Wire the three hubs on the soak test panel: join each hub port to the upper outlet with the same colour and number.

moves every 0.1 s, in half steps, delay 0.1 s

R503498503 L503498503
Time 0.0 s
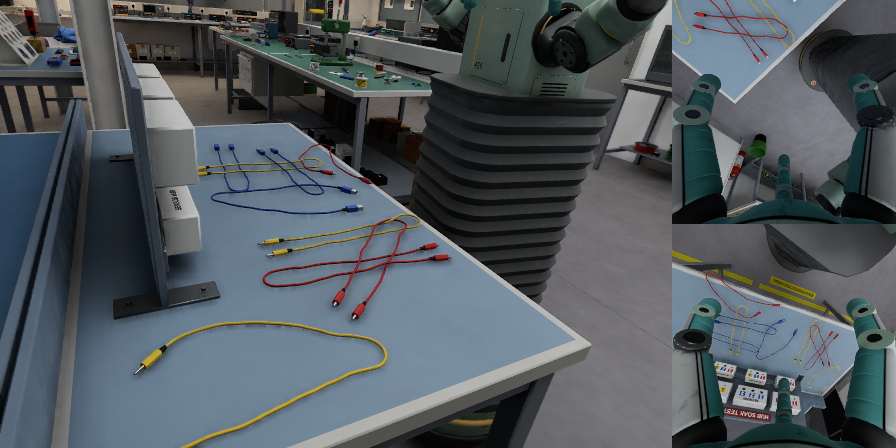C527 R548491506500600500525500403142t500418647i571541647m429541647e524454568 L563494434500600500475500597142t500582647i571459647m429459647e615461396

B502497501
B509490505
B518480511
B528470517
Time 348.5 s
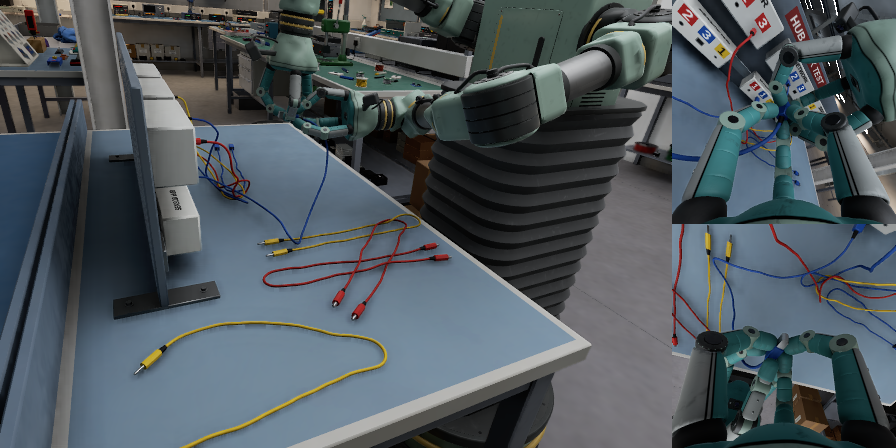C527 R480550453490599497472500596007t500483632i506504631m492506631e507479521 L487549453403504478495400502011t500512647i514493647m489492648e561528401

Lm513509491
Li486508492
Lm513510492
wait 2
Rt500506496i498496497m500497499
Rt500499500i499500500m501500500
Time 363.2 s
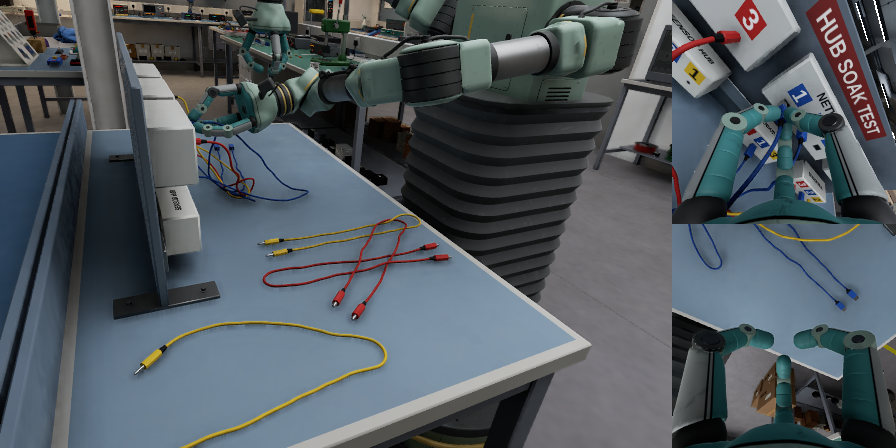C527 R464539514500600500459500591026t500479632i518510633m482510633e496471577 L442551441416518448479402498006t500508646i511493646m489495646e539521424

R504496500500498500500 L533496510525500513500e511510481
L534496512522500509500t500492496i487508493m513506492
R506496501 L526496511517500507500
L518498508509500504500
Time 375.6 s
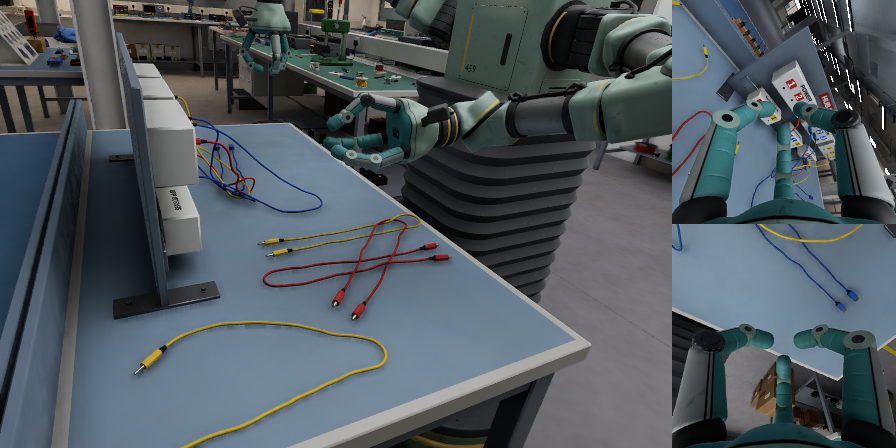C527 R465539514500600500458500591026t500479632i518510633m482510633e496471577 L503543398405510471490401497026t500521646i518490647m482489647e604512367

B510529500
B515544499
B518553500
B520557500
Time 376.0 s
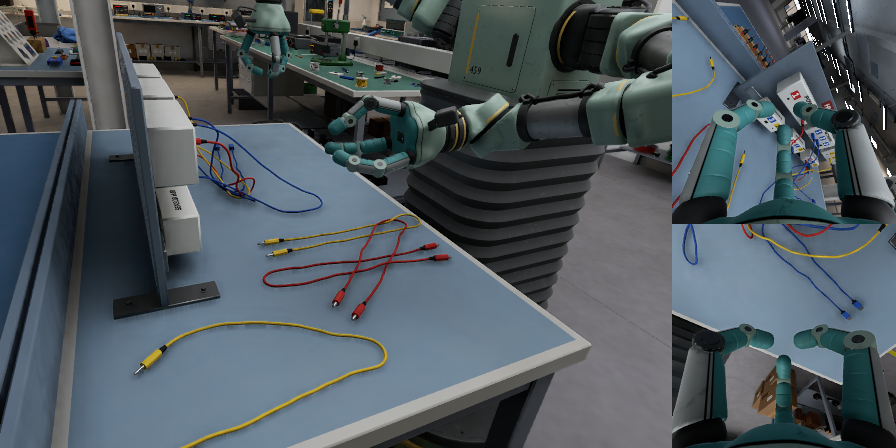C527 R466539502500600499458501591026t500479632i518510633m482510633e497471566 L504542387405510471490400497026t500521646i518490647m482489647e605512357

B519553500
B515544499
B510530500
B505514500
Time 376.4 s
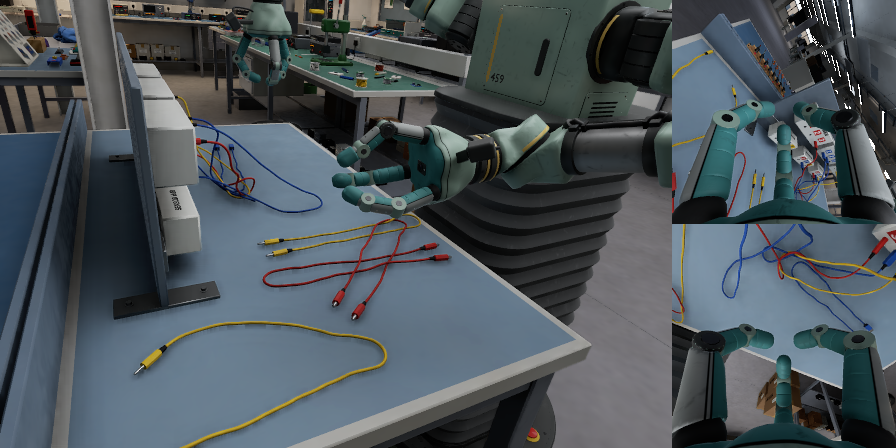C527 R468539477500600501458499591026t500479632i518510633m482510633e499471544 L507544362405510471490401496026t500521646i518490647m482489647e607512334

hold
hold
hold
hold
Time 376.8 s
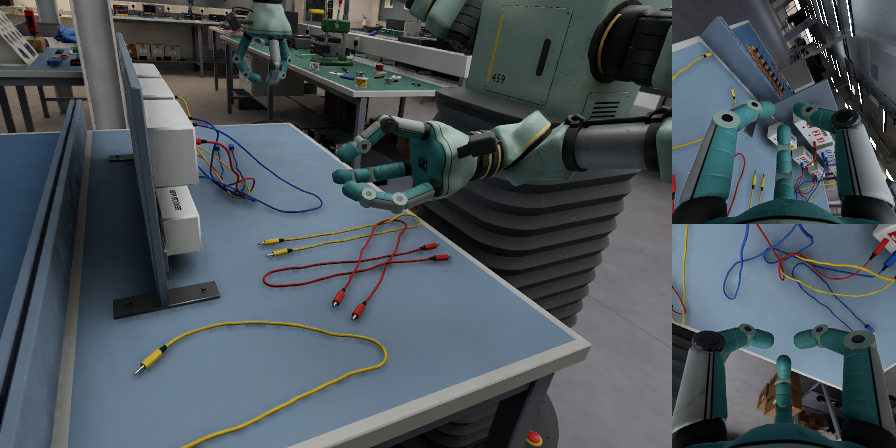C527 R468539479500600499458501591026t500479632i518510633m482510633e500471542 L506542364405510472490400497026t500521646i518490647m482489647e606512331

hold
hold
hold
hold
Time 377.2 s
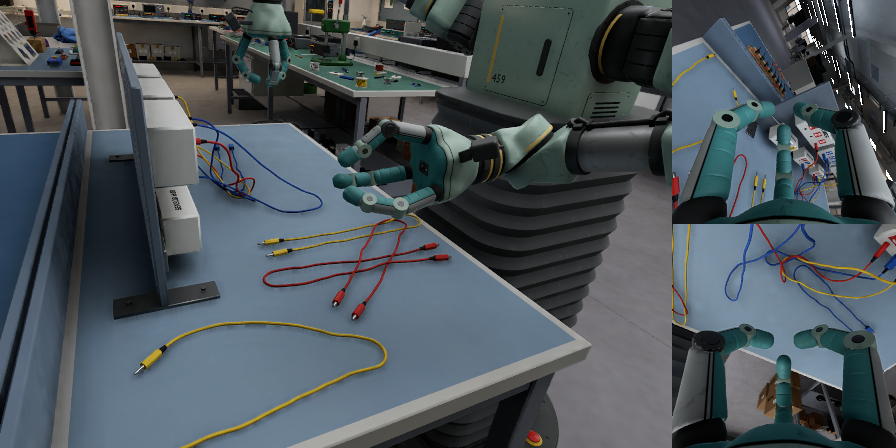C527 R468539477500600500458500591026t500479632i518510633m482510633e500471541 L507543362405510471490401497026t500521646i518490647m482489647e607512331

hold
hold
hold
R509502484t500502500i497498500m504498499 L502498501
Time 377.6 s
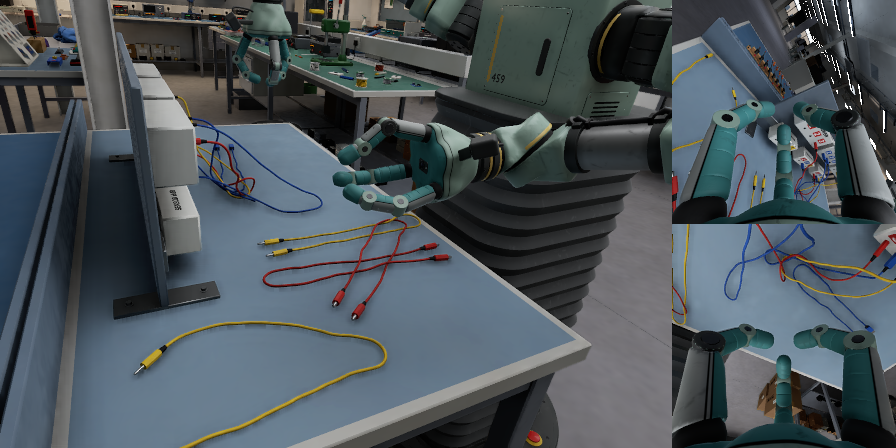C527 R468539478500600500458500591026t500479632i518510633m482510633e500471541 L507543362405510471490401497026t500521646i518490647m482489647e607512331

R517508466t500504500i496498500m505497499 L504498502
R532518435t500504500i496498500 L505498504500502500500
R543526410t500504500i495498500m504498500
R552532390t500504500i496497500m504498500
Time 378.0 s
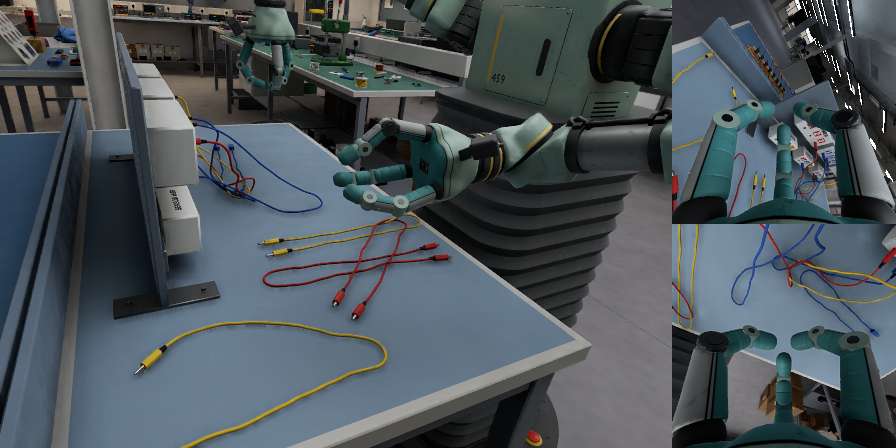C527 R471541471500600500458500591017t500483632i514508633m486508632e499471537 L507543363405510472490401497026t500521646i518490647m482489647e607512331

R555536382t500504500i496497500m504498500
R557536378t500504500i496498500m504498500
R556536380t500504500 L501496503
R556536380t500501499i497499498m502499499
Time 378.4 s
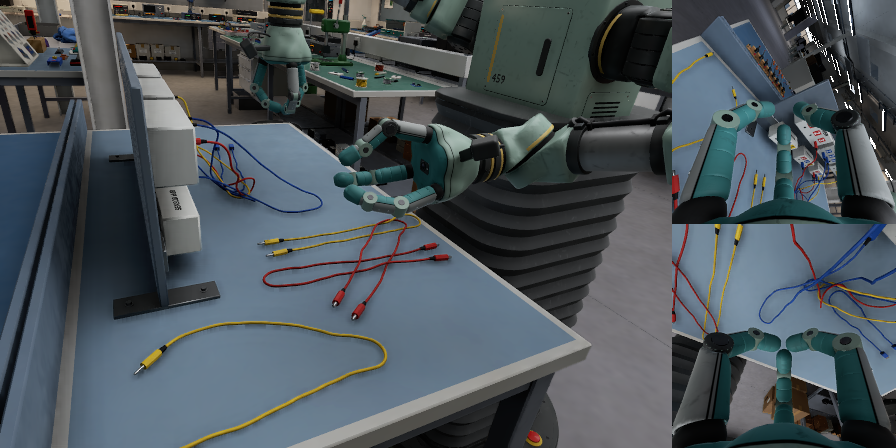C527 R480548450500600500458500591007t500488632i509505633m490506632e495474520 L507543362405510472490401497026t500521646i518490647m482489647e608512331

R555536382t500504498i494496496m505497497
R556538380t500501499i498499499m502499499
R551542382t500504498i496497497m504497497
R535560393t500500501i502501501m499501501
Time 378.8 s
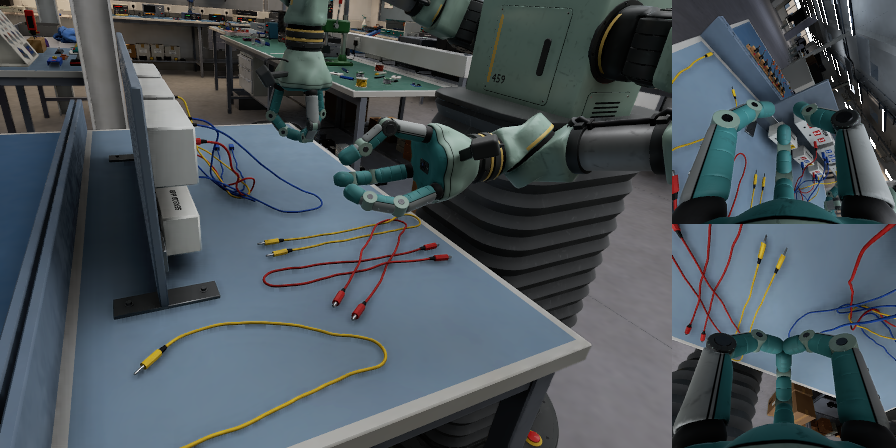C527 R490555428500600500458500591001t500490631i507503631m492504631e496479499 L507543363405510472490401497026t500521646i518490647m482489647e608512331

R513580410
R486598435
R469604461
R463594480
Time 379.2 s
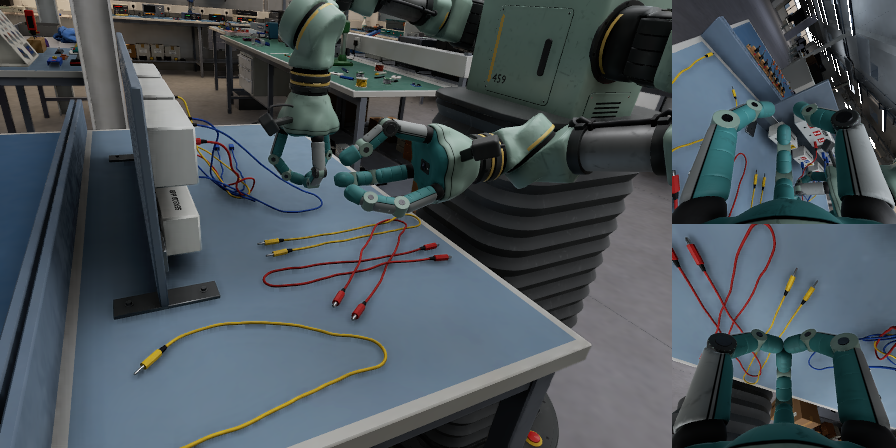C527 R491569412500600501458500591003t500490632i508504632m492505632e500489481 L507543362405510472490401497026t500521646i518490647m482489647e607512331

R468576488
R477550492
R487532494
hold
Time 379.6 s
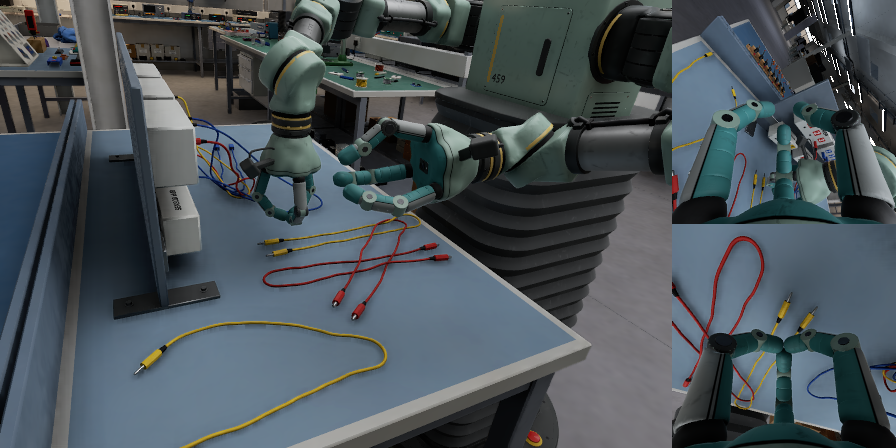C527 R486583409500600500458500591003t500490632i508504632m492505632e501501476 L507543363404510472490401497026t500521646i518490647m482489647e607512331

R499504502
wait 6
R500496504
hold
hold
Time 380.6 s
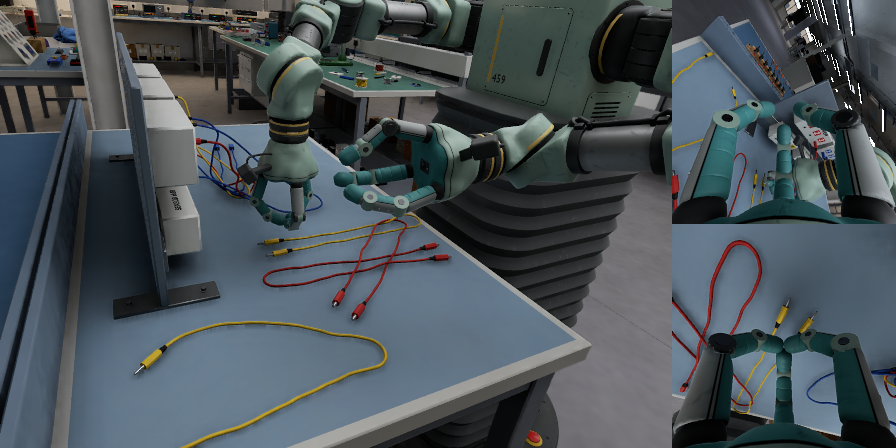C527 R485584409500600500458500591003t500490632i508504632m492505632e501503475 L507543363404510472490401497026t500521646i518490647m482489647e607512331

Rt500491501i508505501m492504501
Rt500489501i510506501m490506501
Rt500491500
hold
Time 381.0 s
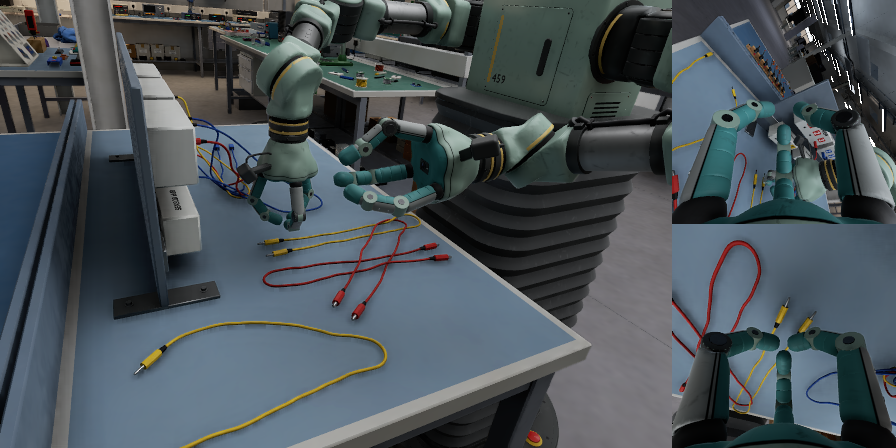C527 R485584409500600500458500591016t500483633i514508633m486508633e501503475 L507543363404510472490401497026t500521646i518490647m482489647e607512331

Rm498501500
Rt500499500
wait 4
R499502502
R496508498500496500500
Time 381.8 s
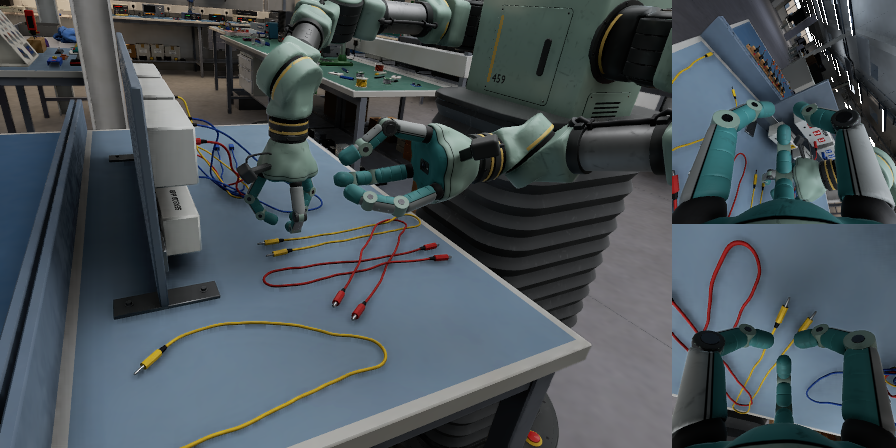C527 R485584409500600500458500591026t500479633i518510633m482510633e501503475 L507543363404510472490401497026t500521646i518490647m482489647e607512331

R489522491500490500500
R479538482500484500500
R478548480500484500500
R484544487500488500500
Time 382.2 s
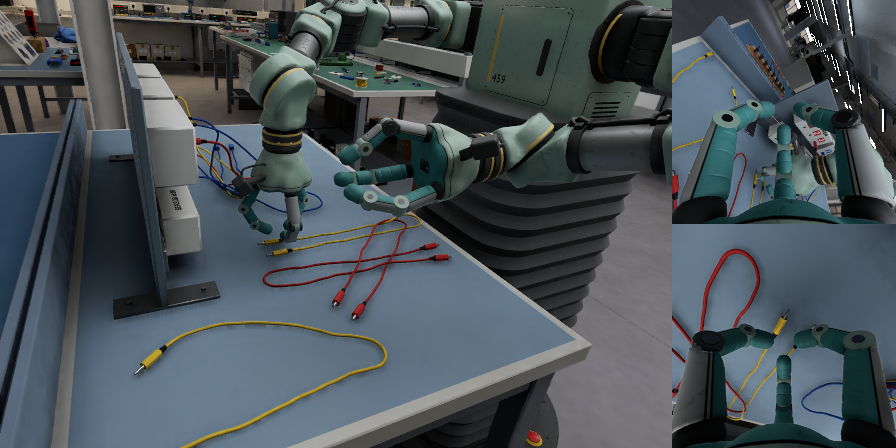C527 R482589407500600500453500588026t500479633i518510633m482510633e503506472 L507543363404510472490401497026t500521646i518490647m482489647e607512331

R493532495
R499522502
R501514503
R503510503
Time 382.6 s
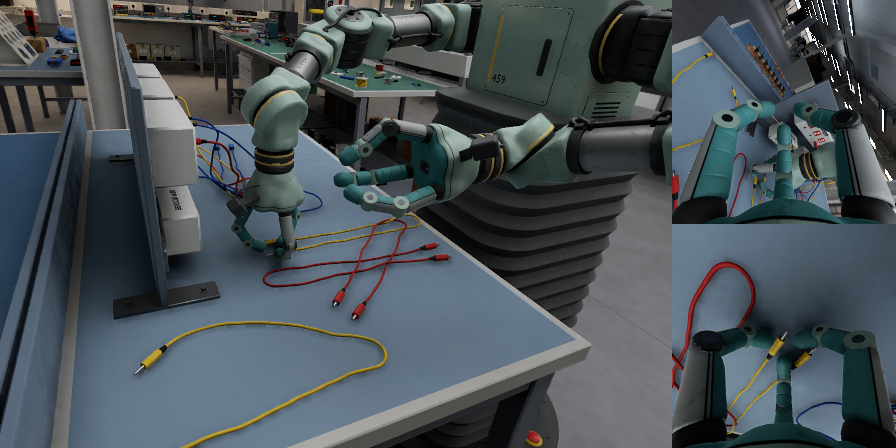C527 R481595405500600500449500586026t500479633i518510633m482510633e506513467 L507543362404510472490401497026t500521646i518490647m482489647e607512331

hold
hold
hold
hold
R502498505t500505500i495497500m505497500
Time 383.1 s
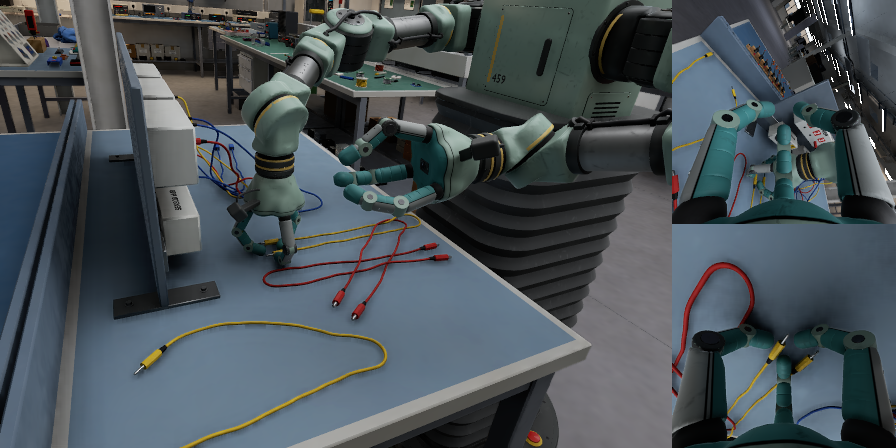C527 R481596405500600500449500586026t500479633i518510633m482510633e507514467 L507543363404510472490401497026t500521646i518490647m482489647e607512331

hold
R502500505t500505500i495497500m505497500
Rt500504500i495497499m505497499
Rt500504500i495497500m505497500
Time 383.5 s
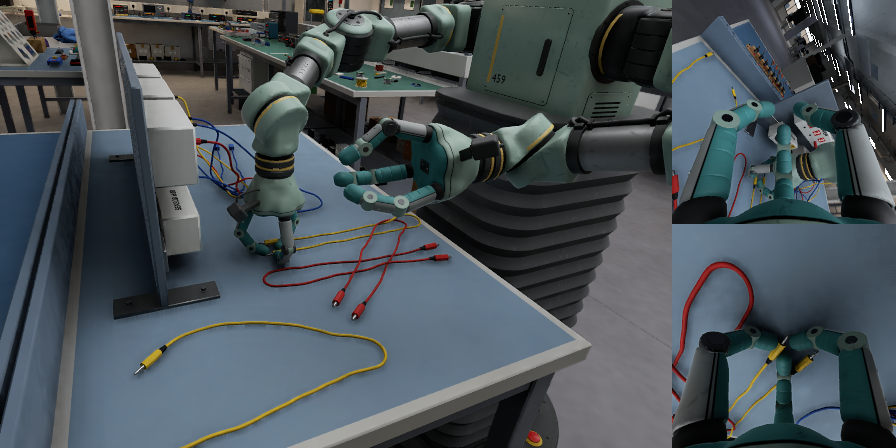C527 R481597405500600500449500586015t500484633i513507633m487508633e507514467 L507543363404510472490401497026t500521646i518490647m482489647e607512331

Rt500499500i495498500m502499500
Ri495498500m500500499
Ri495497499m499500499
Ri495497500
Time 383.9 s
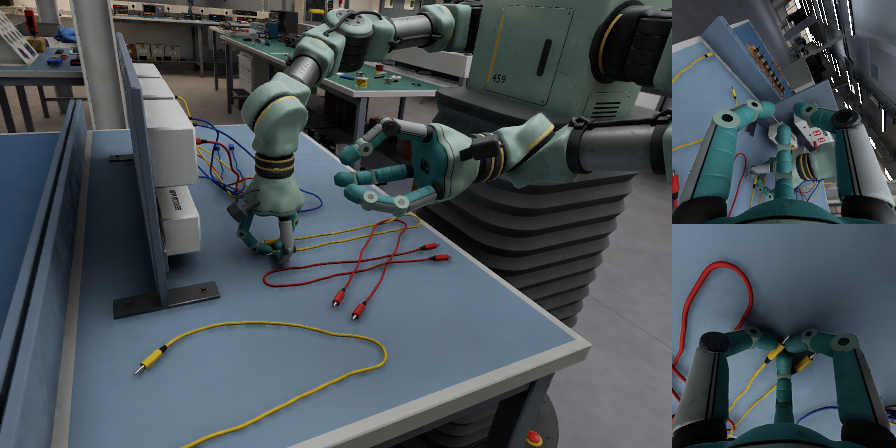C527 R480597405500600500449500586010t500484633i508505633m489507633e507514467 L507543363404510472490401497026t500521646i518490647m482489647e607512331

Rt500504498i497498497m504497498
Rt500507496i495496495m509495495
Rt500510494i492495491m511494492
R503496503t500508495i493495493m509495494
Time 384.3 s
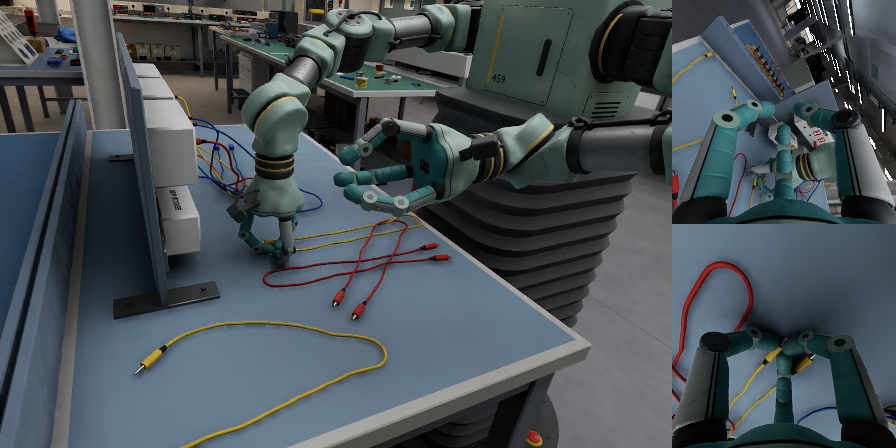C527 R481597405500600500449500586004t500486632i505504631m491505631e507514467 L507543363404510472490401497026t500521646i518490647m482489647e607512331

Rt500508496i493494494m508494494
hold
Ri494494495
hold
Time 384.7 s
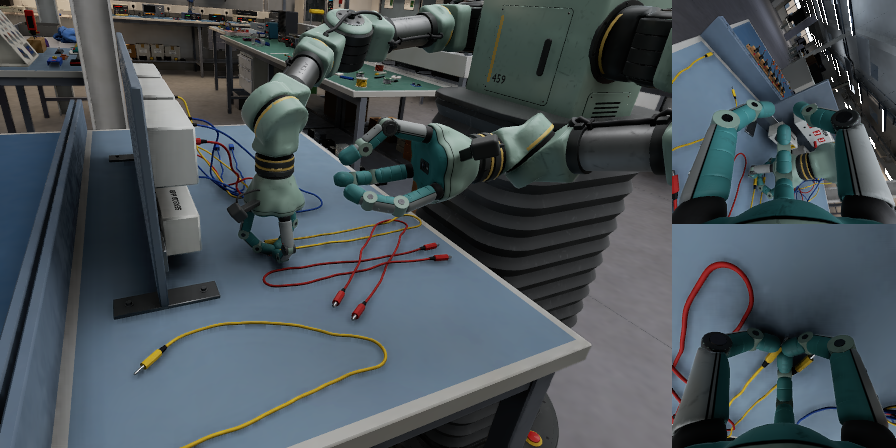C527 R481597405500600500449500586003t500487632i504504631m492506631e507514467 L507543363404510472490401497026t500521646i518490647m482489647e607512331

R503492503
R505484504m508493493
R513462510499502502500
R526440516498502504500 L501496507
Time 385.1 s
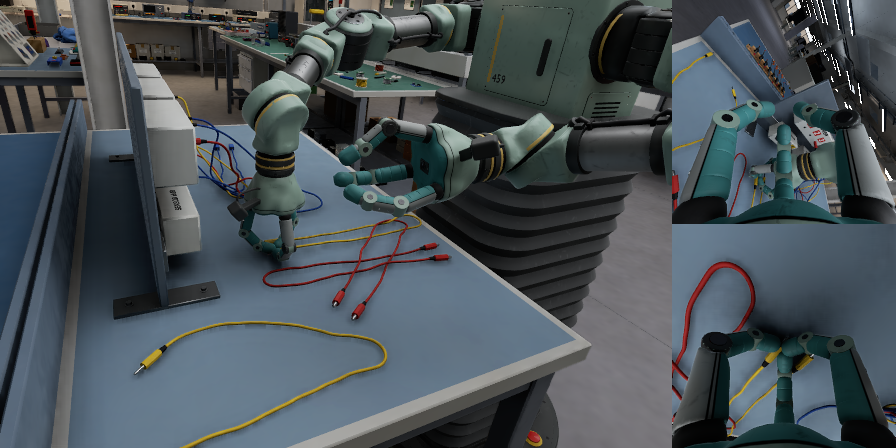C527 R481595405500600500449500586003t500487632i504504631m492506631e507514467 L507543362404510472490401497026t500521646i518490647m482489647e607512331

R548414525497504507500 L497496523
R561398535496504509500 L490496548
R555384545495506511500i495493495m508492493 L480498583
R532380551494506513500 L471498614e388540543
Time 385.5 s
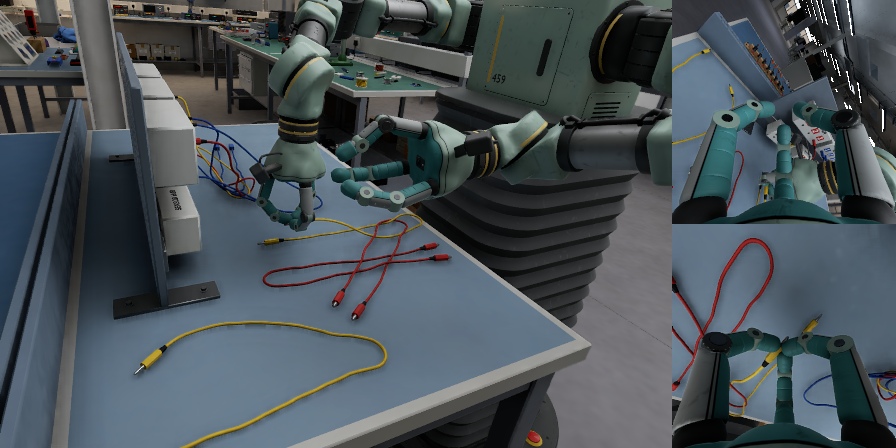C527 R489581409495600498451499587003t500487632i504504631m492506631e501501475 L506542367404510472490401497026t500521646i518490647m482489647e605513331

R491386557494508513500 L464498630e369548561
R452398560497506512500 L463498637e368554574
R422414560498506510500 L463498637
R415426555496506509500 L463498637
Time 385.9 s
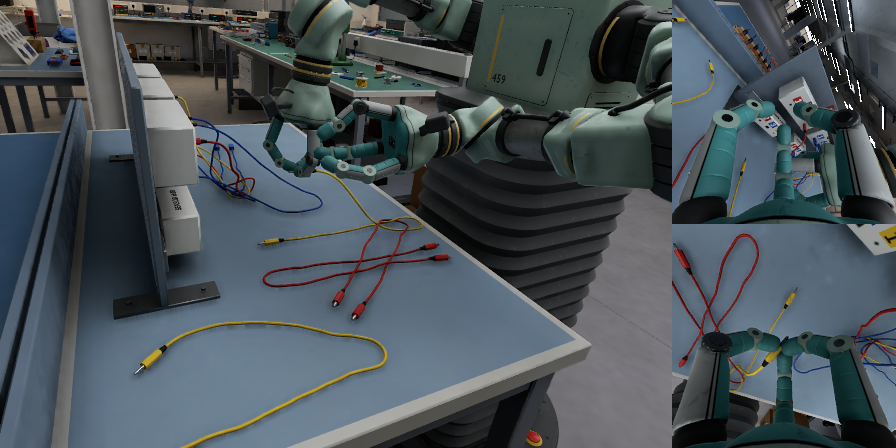C527 R486562418487599496455498589003t500487632i504503631m492505632e498485487 L499543389404510472490401497026t500521646i518490647m482489647e584521340

R422438545496504509500i496493496m508491492 L464498635499500502500
R438450537497504507500 L467498632e405558609
R458464528 L470498620
R472476519 L475496603
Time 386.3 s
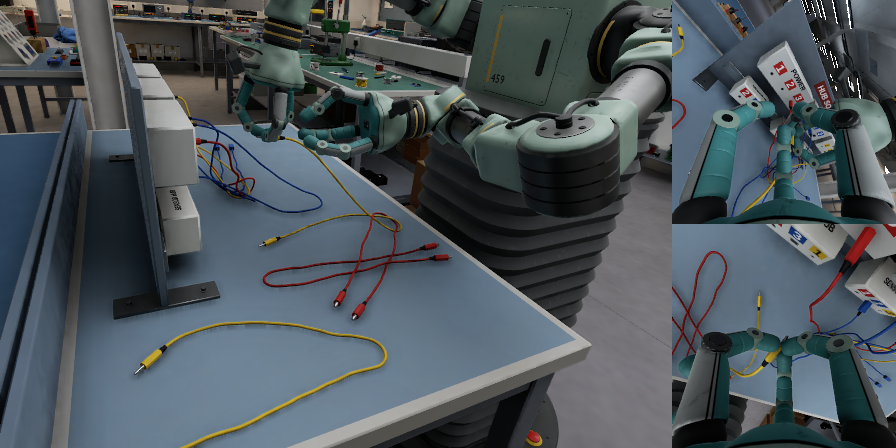C527 R472552426482598494458498591003t500486632i504503631m492505632e497478496 L493543412404510472491400497026t500521646i518490647m482489647e565533358

R487488510499500502500 L484498574
L490496548
L497498523
hold
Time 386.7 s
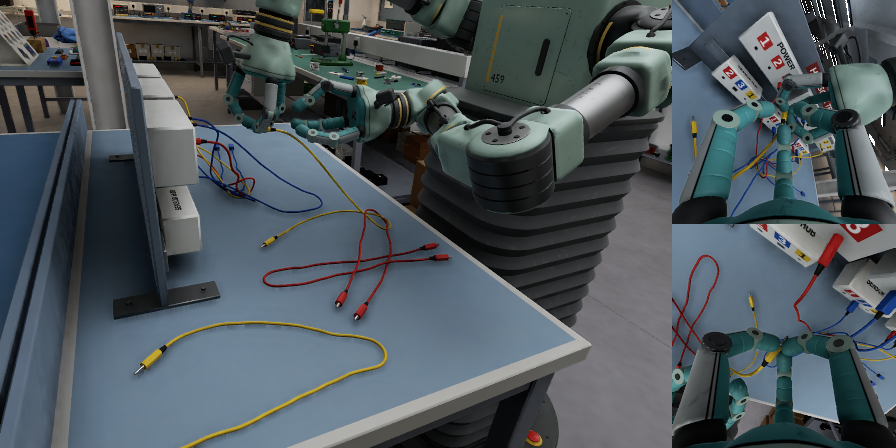C527 R469550428481598493458498591003t500486632i504503631m492505632e497477499 L489543425404510472491400497026t500521646i518490647m482489647e557539372

hold
hold
hold
Ri497494496m507491491
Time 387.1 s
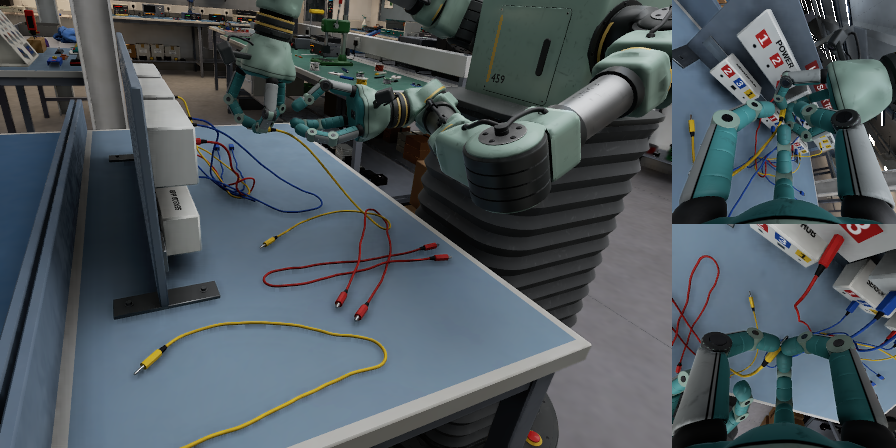C527 R469550427481598494458498591003t500486632i504503631m492505632e497477499 L489543425404510472491400497026t500521646i518490647m482489647e556540373

hold
R504498500 L503496499
hold
Ri498494497
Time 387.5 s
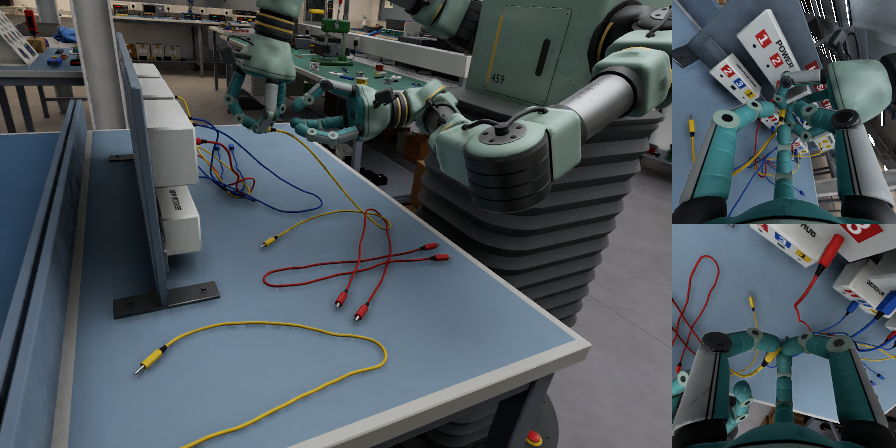C527 R469550427481598494458498591003t500486632i504503631m492505632e497477499 L489543425404510472491400497026t500521646i518490647m482489647e556540373

hold
hold
L495498511
L487500520500502496500
L475512528501504494500
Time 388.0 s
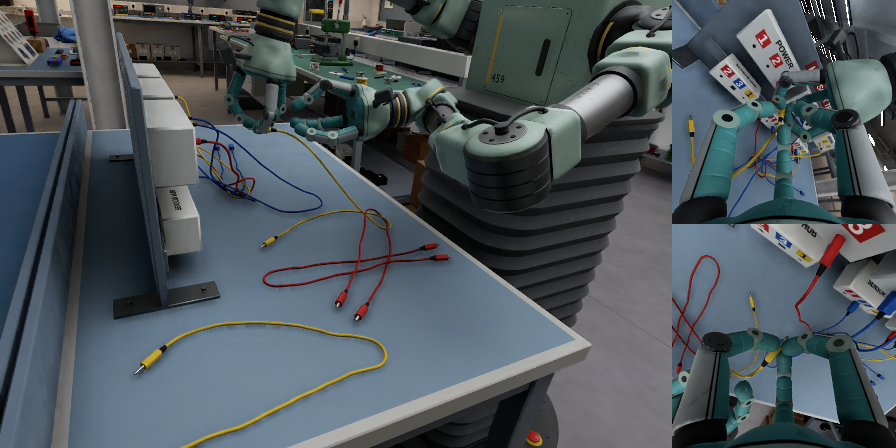C527 R469550427481598494458498591003t500486632i504503631m492505632e497477498 L488543426404510472491400497026t500521646i518490647m482489647e556539373

L467522525502506490500
L464528513501506492500
L464522502502504494500
L469514495
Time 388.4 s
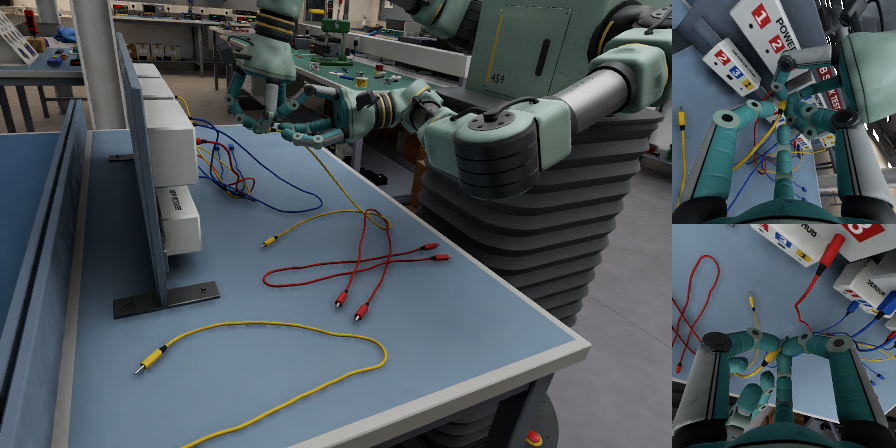C527 R469550427481598494458498591003t500486632i504503631m492505632e497477498 L482547429404515475486401497026t500521646i518490647m482489647e553537376

L472506494e490470498
L480500496
L488496497
L496498498
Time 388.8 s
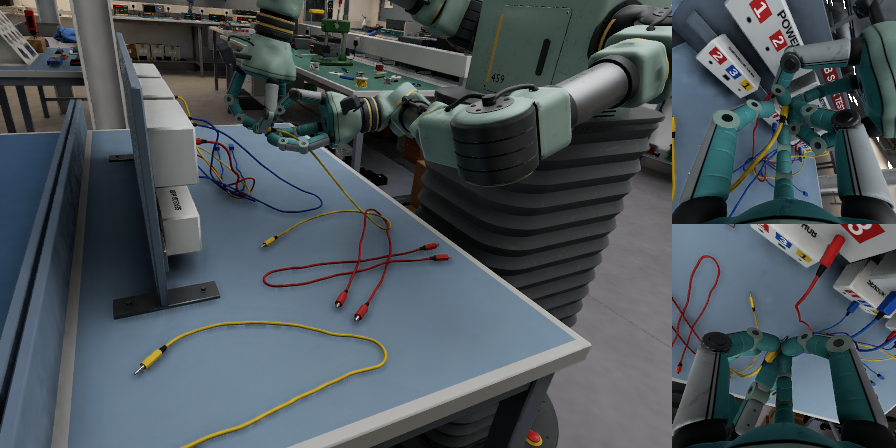C527 R469550427481598494458498591003t500486632i504503631m492505632e497477498 L477549428404515476485401496026t500521646i518490647m482489647e551533376

hold
hold
hold
Lt500496500i496502500m505503500
Lt500495500i495503500
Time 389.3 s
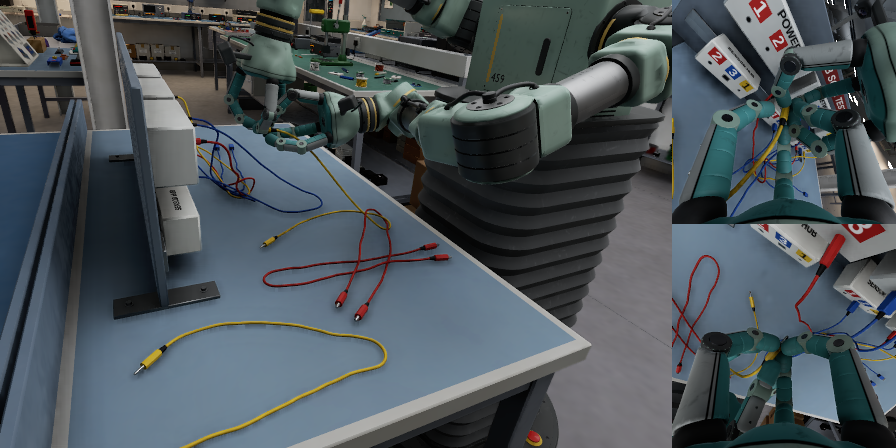C527 R469550427481598494458498591003t500486632i504503631m492505632e497477498 L476549428404515476485401496025t500521646i518490647m482489647e551532376

Lt500495500m505503499
Lt500495500i495503499m506504499
Lt500495500i495503499
Lt500495500i495503500m505503500
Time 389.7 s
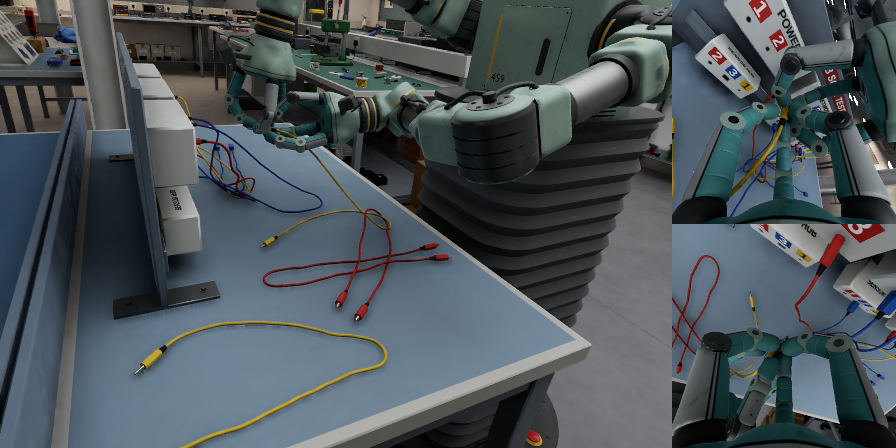C527 R469550427481598494458498591003t500486632i504503631m492505632e497477498 L476549428404515476485401496012t500514647i512493647m488493647e551532376

Lt500495500i496502500m505503500
Lt500499500i499500500m501501499
Lt500495497i493504496m507505495
Lt500490494i487508491m514509490
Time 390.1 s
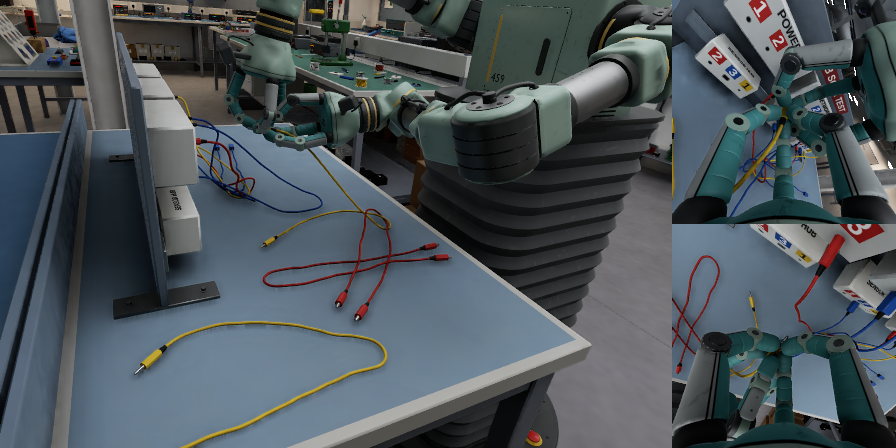C527 R469550427481598494458498591003t500486632i504503631m492505632e497477498 L477549428404515476485401496007t500511647i510494647m490493647e551532376

Lt500486492i483510488m518511488
Rt500508495i499494498m507490491 Lt500489494i486508491m514509491
Lt500492496i489507493m511508493
hold
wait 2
